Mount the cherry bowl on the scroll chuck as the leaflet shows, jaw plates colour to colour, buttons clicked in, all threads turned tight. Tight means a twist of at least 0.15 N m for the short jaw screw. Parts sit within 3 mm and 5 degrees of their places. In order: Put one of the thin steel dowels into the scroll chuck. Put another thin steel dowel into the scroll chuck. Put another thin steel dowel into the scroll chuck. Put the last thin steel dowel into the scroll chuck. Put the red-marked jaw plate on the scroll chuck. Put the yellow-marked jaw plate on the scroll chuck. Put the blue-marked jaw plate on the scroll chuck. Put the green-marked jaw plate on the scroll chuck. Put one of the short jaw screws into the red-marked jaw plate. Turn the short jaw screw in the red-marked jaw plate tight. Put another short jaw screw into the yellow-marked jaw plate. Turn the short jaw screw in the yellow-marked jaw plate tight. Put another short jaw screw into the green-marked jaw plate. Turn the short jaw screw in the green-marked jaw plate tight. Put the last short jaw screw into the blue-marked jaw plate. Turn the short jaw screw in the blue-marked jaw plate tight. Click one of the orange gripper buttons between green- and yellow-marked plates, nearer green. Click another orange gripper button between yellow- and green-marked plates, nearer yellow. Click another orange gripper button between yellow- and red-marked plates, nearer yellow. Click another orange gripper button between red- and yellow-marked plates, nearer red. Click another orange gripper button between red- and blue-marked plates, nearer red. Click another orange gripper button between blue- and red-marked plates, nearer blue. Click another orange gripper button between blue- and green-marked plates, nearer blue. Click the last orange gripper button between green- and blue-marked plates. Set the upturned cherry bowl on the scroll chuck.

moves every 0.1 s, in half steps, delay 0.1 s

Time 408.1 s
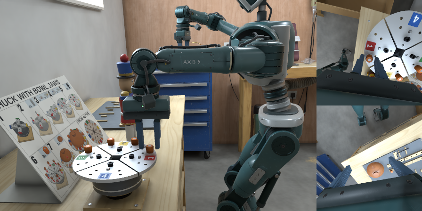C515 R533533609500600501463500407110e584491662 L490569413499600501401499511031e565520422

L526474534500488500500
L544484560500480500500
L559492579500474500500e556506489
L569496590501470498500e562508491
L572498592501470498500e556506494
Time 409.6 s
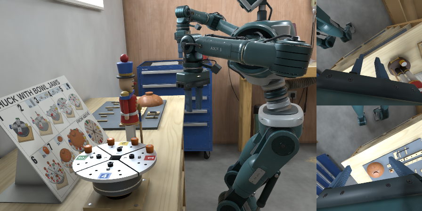C515 R533533609500600501463500407110e584491662 L524567477499600500426499433033e574520420

L447514581500444500500
L447514581500444500500
L445514579500444500500
L447514578502444501500
L445514579502444501500
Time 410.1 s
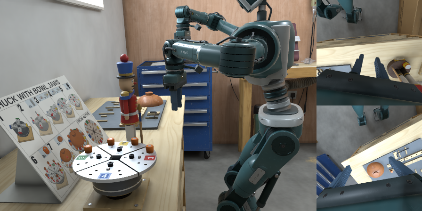C515 R533533609500600501463500407110e584491662 L509571499499600500472500404033e544520430

L447512578502444501500
L447514581500444500500e418502565
L445514579500446500500e427500567
L445512579502446501500e436502569
L447512578502446501500e443504570
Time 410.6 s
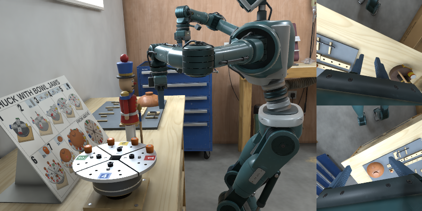C515 R533533609500600501462500407110e584491662 L496574518500600500516500401033e524522448

L447512578502446501500
L447514578500446500500
L448514579500444500500
L447514578500444503500
L447512578500446503500
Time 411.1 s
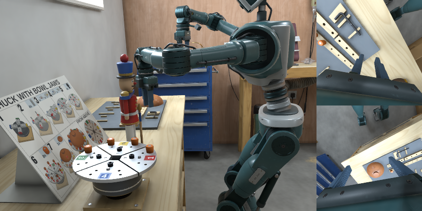C515 R533533609500600501463500407110e584491662 L481577540499600500565501424033e511523469

L447514578500446500500
L445514579500446500500
L445514579502446501500
L447512578502446501500e490500598
L449512575502448501500
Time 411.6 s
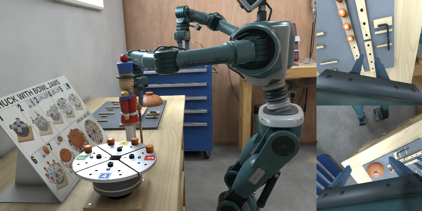C515 R533533609500600501463500407110e584491662 L467581561500600500593500463033e506525494

L453512567500454503500
L462514556500460503500
L474520538502472501500
L484528520502486501500
L491526508500494500500
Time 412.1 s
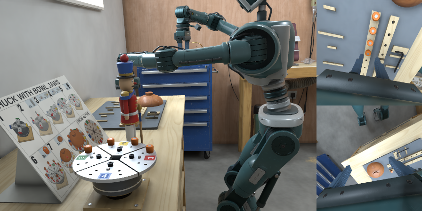C515 R533533609500600501463500407110e584491662 L460585572500600501599501488033e508527513

L496518502
hold
L500502500
hold
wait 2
L501510498
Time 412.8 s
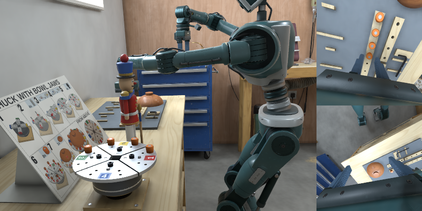C515 R533533609500600501463500407110e584491662 L460588572500600501599500489033e508529514

L503522497
L500526497
L500522500
L500516500
L500510500
